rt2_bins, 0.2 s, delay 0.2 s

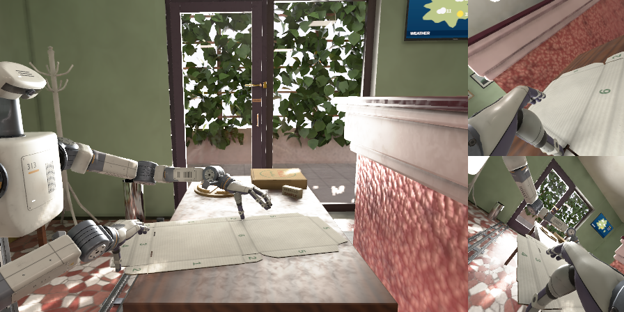R 397 -62 855, 10 51 -86, 15 84 52, 96, tips 18 -17 120, 21 106 124, 4 106 125, -13 107 122, -28 104 102. L 776 214 861, 43 -24 -87, -77 42 -49, 96, tips 14 11 123, 21 -106 124, 4 -106 125, -13 -107 122, -28 -104 102. Base. Camera 718 -921 1282, -1 98 -18, 100 1 -1

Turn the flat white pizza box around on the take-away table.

0 112 135 128 128 128 141 0 126 130 128 128 128 128 128 128 128 128 128 128 128 128 128 124 122 128 128 127 124 0 128 128 128 128 128 128 128 128 128 128 128 128 128 128 128 128 128 128
